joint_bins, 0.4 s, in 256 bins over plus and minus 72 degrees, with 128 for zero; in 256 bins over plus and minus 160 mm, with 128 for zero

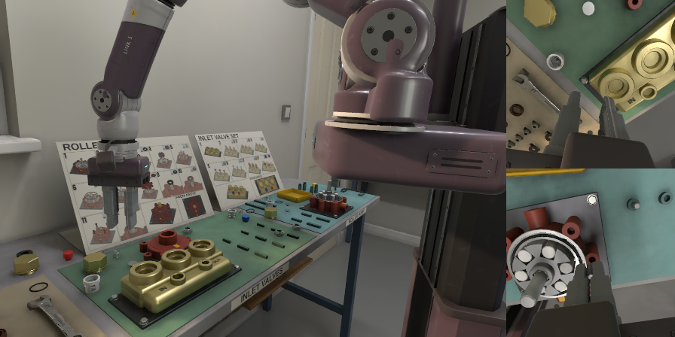R joints 85 34 60 62 0 23 -62, 95 -573 91, 0 -1 -100, -38 -93 1, 7. L joints 0 47 20 88 0 26 -74, 486 187 152, 0 0 -100, -96 -28 0, 24. Torso joints 886. Base. Camera 106 650 378, 26 -95 -20, -96 -27 5

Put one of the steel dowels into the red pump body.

128 133 127 125 128 127 128 0 128 128 128 128 128 128 128 66 128 128 128 128
